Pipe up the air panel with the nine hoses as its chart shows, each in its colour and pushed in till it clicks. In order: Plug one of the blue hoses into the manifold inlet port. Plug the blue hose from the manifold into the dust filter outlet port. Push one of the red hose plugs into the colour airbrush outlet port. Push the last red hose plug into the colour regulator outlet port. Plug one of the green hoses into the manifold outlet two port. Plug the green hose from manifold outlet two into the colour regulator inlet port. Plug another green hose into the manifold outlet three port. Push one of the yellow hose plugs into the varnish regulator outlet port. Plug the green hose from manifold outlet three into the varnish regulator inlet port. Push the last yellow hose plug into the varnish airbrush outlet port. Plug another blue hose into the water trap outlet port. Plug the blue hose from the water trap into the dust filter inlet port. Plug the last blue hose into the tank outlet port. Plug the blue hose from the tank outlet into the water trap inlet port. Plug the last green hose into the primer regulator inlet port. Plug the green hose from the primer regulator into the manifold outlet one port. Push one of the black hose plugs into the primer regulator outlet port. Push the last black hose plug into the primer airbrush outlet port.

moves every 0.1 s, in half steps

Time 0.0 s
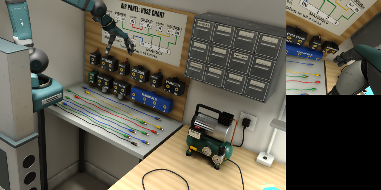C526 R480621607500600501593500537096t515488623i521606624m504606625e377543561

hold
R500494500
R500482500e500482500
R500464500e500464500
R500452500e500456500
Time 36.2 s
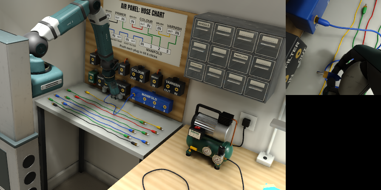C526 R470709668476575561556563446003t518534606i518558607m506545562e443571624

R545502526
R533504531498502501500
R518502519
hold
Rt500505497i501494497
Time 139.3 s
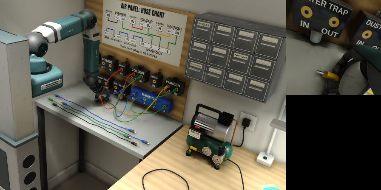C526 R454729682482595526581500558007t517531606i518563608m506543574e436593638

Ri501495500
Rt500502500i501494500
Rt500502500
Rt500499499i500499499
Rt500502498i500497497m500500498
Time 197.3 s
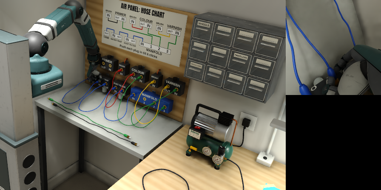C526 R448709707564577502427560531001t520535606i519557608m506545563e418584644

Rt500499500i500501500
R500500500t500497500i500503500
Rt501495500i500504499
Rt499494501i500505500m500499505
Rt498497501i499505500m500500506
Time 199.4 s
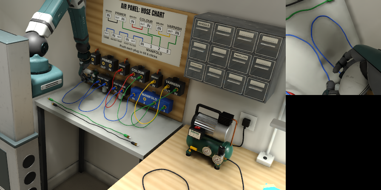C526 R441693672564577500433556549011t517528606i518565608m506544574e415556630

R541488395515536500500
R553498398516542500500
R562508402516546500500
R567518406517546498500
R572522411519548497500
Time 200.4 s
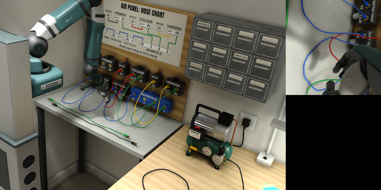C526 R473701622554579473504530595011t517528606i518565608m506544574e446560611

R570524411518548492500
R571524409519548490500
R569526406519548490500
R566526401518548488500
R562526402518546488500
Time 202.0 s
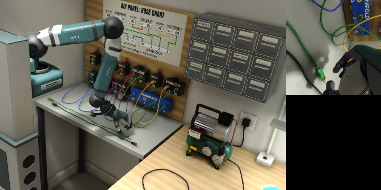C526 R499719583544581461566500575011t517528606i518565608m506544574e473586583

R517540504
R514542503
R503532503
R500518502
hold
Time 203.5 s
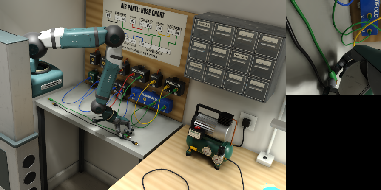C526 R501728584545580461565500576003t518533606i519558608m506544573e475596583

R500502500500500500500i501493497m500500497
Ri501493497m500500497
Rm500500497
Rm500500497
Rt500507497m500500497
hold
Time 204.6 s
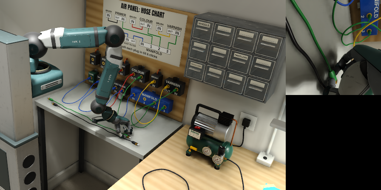C526 R501727584545580461565500576002t518534606i518558608m506544563e475596583

Rm500501499
hold
hold
R506498508500498500500
R511494515
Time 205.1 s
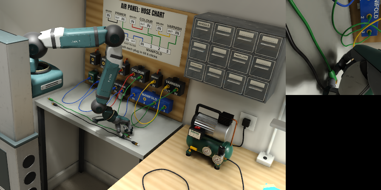C526 R502727585545580461565500576003t518534606i518558608m506545563e475595584

R514498516500496500500t500506498i501493497
R514504516t500505498i501495497
R508506510500498500500t500502499i501498498m500500503
Rt500498501i500503499m500499506
Rt500495501i499507500m500499510
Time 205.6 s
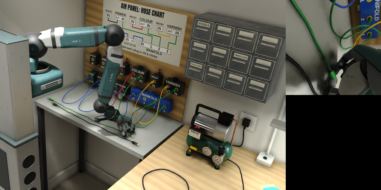C526 R504728588546580462563500577004t518533606i518560607m506544567e474595586

Rt500494502i499507501m500499508
Rt500494502i499506501m500500506
Rt500495500i499504500m500500502
Ri499503500
R500498500
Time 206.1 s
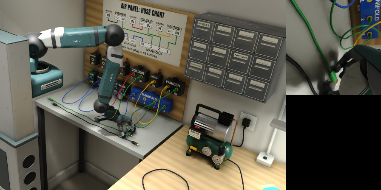C526 R504728588546580462563500577014t517527606i517567607m506543574e474595586

R499484498
R497468497t500504499i500497499m500500499
R491460494t500507498i501493498m500500497
R489462493t500501500i500499500m499500500
R493478494t500502500i500498500m500500499
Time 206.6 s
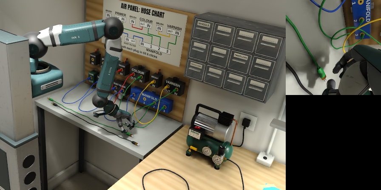C526 R502719587546580462563500577009t517530605i518564607m506543573e473587585

R499494498t500498501i499502501m500500502
R500500498500500500500i500501501
hold
R500500500
hold
R501510504501502502500
R503530511505502505500
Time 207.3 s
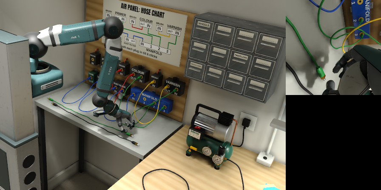C526 R502719587546580462564500577011t517529606i518565608m506543574e473587585

R503540513505502505500
R502538509503502505500
R501526504
hold
hold
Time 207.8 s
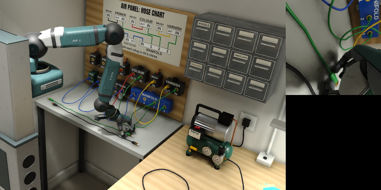C526 R503728589542583464565500576011t517529606i518565608m506543574e474594586

Rt500504500i500495500
hold
Ri501495500
Rt501503500i501495500
Rt500502500i500495500
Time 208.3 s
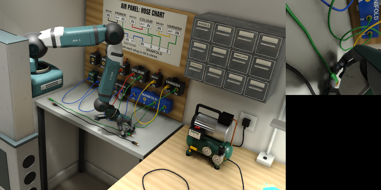C526 R503728589542583464565500576004t518533606i518560608m506543574e474594586

Rt500501500i500495500
Rt500500499i500499499
Rt501503498i501497498m500500497
Rt501506497i501495496
Rm500500497
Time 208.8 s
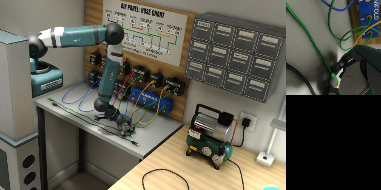C526 R503728589542583464565500576002t518534605i518559607m506543572e474594586

Ri501494497m500500497
Rt500502500i501496499m500500497
Rm500500497
R500496500t500503499i501495498m500500497
R498470501m500500497
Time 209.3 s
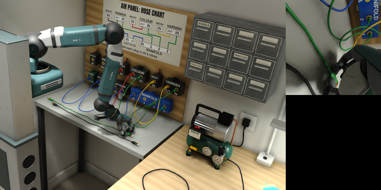C526 R503727589542583464565500576002t518534606i519558608m506543567e474593586

R495438505498496500500m500500497
R484418514493490502500t500502499i500497498m500501498
R471412526489480503500
R457414541483470504500t500503499i501496498m500501499
R446418550478462507500t500504498i501495497
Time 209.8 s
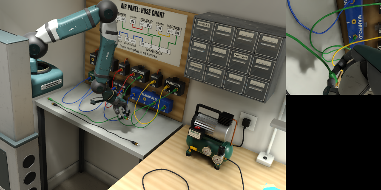C526 R495704596547580463550511586003t518534606i518558608m506544564e465571590

R438424558478456507500i501494497m500501499
R433432568478454505500t500505498
R432442573481452503500t500506497i501493496
R431450577481450503500
R430456581481450501500i501492496
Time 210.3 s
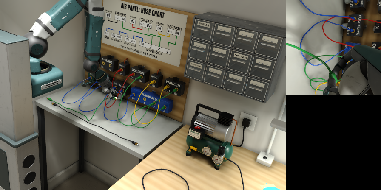C526 R477687615560575471508530595003t518534606i518558608m506545563e444550599

R429460583484448500500
R427464585484448500500
R428466587484448500500
R430468589484448500500
R431470592486450498500
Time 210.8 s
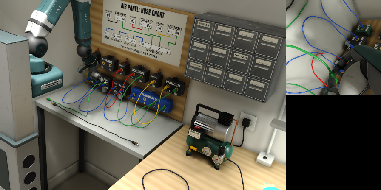C526 R459677638570571491464545582003t518534606i518558608m506545563e424540604

R439472600486450498500
R450478607484452496500
R473488613486458497500
R495498616486466497500
R508504615488472497500
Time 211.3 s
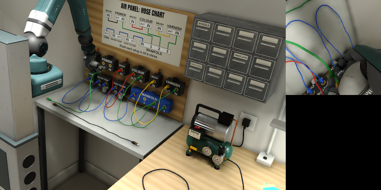C526 R453674664572569508440556558003t518534606i518558608m506545563e415541612

R514506607490476498500
R517506587492484498500
R519504565496490499500
R521504549
R521504540
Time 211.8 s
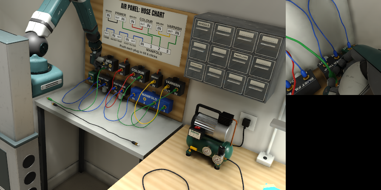C526 R459675687572568513434560546003t518534606i518558608m506545563e418549622

R514502524t500505498i502493496m500500499
Ri501493497
Rt499502499i501495498
Rm500499501
Rm500499502
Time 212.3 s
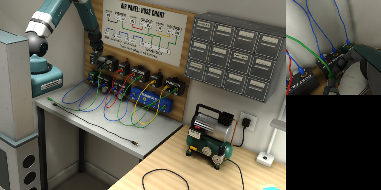C526 R460675689572568514435560546003t517534606i518558608m506545563e419551623

hold
R500500502
R502500507500500500500
R505500512
R505500512
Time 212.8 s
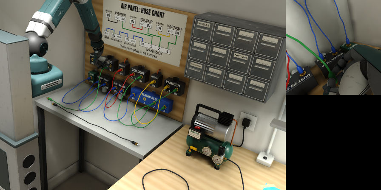C526 R461675691572568514435560546003t517534606i518558608m506544564e419552624

R504500509
hold
R501498502
hold
hold
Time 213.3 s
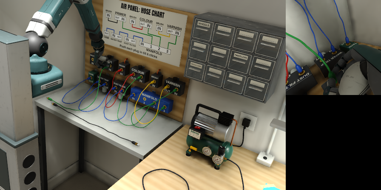C526 R461675692572568514435560546003t517534606i518558608m506544564e419552624

hold
hold
R501500502498498500500t500503499i501495497m500500501
R503500503496496501500t501507497i502492495
R503500503496498501500t501510495i502488493
R503502503t501513493i503486491m500500499
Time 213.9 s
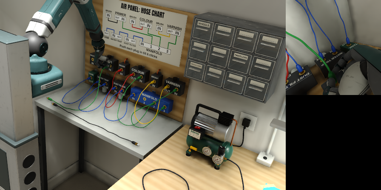C526 R461675692572568513434561543003t518534606i518558608m506544565e419553625

R503502503498498500500t501515492i503484490
R505500505t501518490i504483488m500501498
R509500513494494500500t501520489i504481487
R514502518487490501500t501522487i504480485
R519504521487488501500
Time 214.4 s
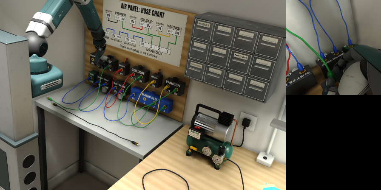C526 R462676693571570513431563535003t520534606i519557607m506545563e420554626

R520500526490488499500
R519500523494492500500t501521486i504480487
hold
hold
hold
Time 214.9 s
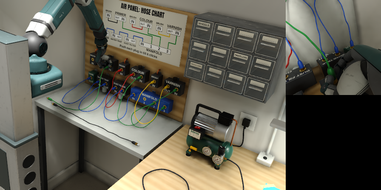C526 R464676695570570513429565529001t524536605i518558607m506545563e421557628

hold
R512498518
R512498519
hold
R507498512
hold
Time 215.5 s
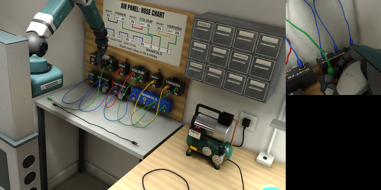C526 R464676696570570513429565529000t525536605i518558607m506545563e421557628

hold
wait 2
R503500505
R499500498t498514492i503484490
R497500497500500500500t499505497i501494497
Rt501499500i500501500
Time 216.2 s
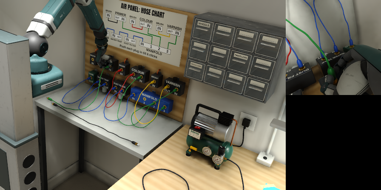C526 R464676696570570513430565529001t524536605i519558608m506545563e421556627

Rt501497501i499503500
Rt501496501i500505499
Rt500496501
Rt500497500i500502500
Rt497499499i499502500m500499504
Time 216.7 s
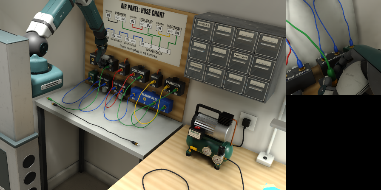C526 R464676696570570513430565529009t525530606i518563607m506545563e421556627

Rt495500500m500498507
Rt495500500i500501500m500498508
Rt496500501m500500506
Rm500500504
Rt498500500
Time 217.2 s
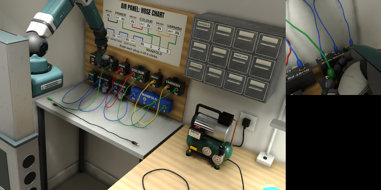C526 R464676696570570513430565529009t519530606i518564607m506543573e421556627

R499498498m500500502
R483484494500496500500
R463468484t499498500i499502500
R448470460502500500500
R441482441503506503500
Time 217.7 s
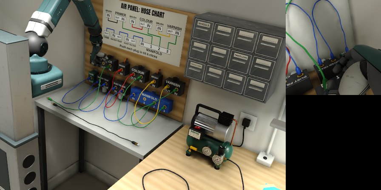C526 R455670689570570515429564529011t517529606i517566607m506543574e417550623

R439502449510524509500
R441520466515540512500
R443528479516546517500
R446530484518548519500
R446532484518546519500
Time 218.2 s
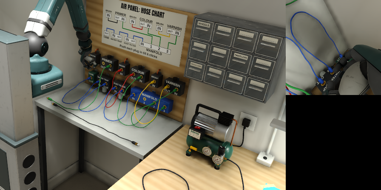C526 R439676681562578500440548564012t517528606i517566607m506543574e411545620

R446532484520546520500
R448530485519546521500
R448530485519544523500
R448530485519542523500
R450530485518542525500
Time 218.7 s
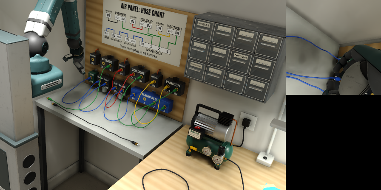C526 R425685676543590493466523591012t517528606i517566607m506543574e408547623

R451532483518542527500
R451532483518542527500
R451532481519540530500
R451532481519540530500
R451532481517540531500
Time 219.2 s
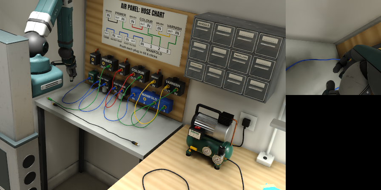C526 R411694671514599498501502600012t517528606i517566607m506543574e405553630

R451532481516538533500
R451532481518536534500
R452534479518536536500
R452534479517534537500
R452536479517534539500
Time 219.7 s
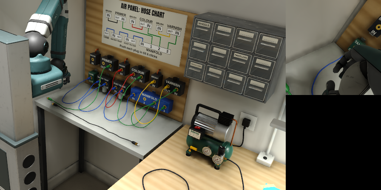C526 R398702667486598513532492594012t517528606i517566607m506543574e401566640

R452536479514532541500
R450536479514530541500
R454542480515526539500
R459550481511522536500
R474552489506514524500
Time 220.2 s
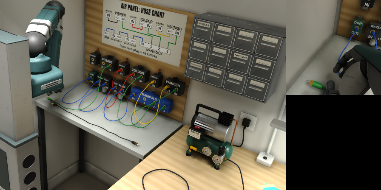C526 R384715662456583533559499581012t517528606i517566607m506543574e393588650

R489548495503506511500
R497528497
R499510498
R500502500500500500500
hold
hold
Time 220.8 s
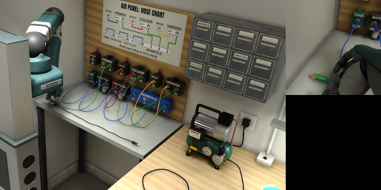C526 R383720662454582535560500580012t517528606i517566607m506543574e392597652

hold
R491510512500496500500
R481520526500494500500
R478526529500494500500
R481526524500494500500
